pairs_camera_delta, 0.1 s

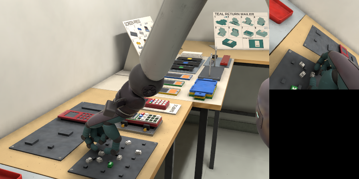R -83 162 726, -1 95 32, -88 -16 45, 10, tips 17 29 106, 18 65 108, 7 44 74, -10 41 66, -21 39 60. Base. Camera 385, 1 -95 -31

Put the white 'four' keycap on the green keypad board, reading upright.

position x=+0 y=+0 z=+0 grip=-5 thumb thumb_x=+0 thumb_y=+5 thumb_z=+0 index index_x=+0 index_y=-5 index_z=+0 middle middle_x=+0 middle_y=+0 middle_z=+0 ring ring_x=+0 ring_y=+0 ring_z=+0 little little_x=+0 little_y=+0 little_z=+0
